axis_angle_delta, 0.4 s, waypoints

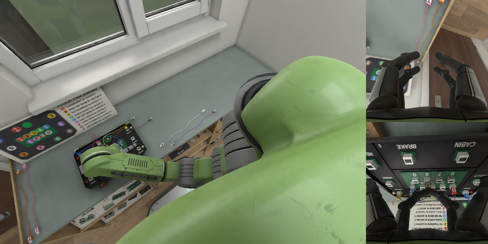R 447 94 59, 46 -2 -89, 3 100 -1, 126, tips 18 -103 129, 18 103 128, -18 11 145, -18 -6 145. L 426 495 147, 48 13 -87, -27 96 0, 30, tips 18 23 147, 18 -23 146, -18 -23 147, -18 23 147. Base. Camera 84 -38 733, 39 -29 -87, -60 -80 0

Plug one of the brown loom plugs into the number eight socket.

right position: -0.1 0.1 -1.2; rotation: -0.02 0.93 0.35 0.2; thumb: 0.0 0.0 0.0; index: 0.0 0.0 0.0; middle: 0.0 -0.8 -0.3; ring: 0.0 0.6 -0.2
left position: 0.0 0.0 0.0; thumb: 0.0 0.0 0.0; index: 0.0 0.0 0.0; middle: 0.0 0.0 0.0; ring: 0.0 0.0 0.0
base: 0.0 0.0 0.0
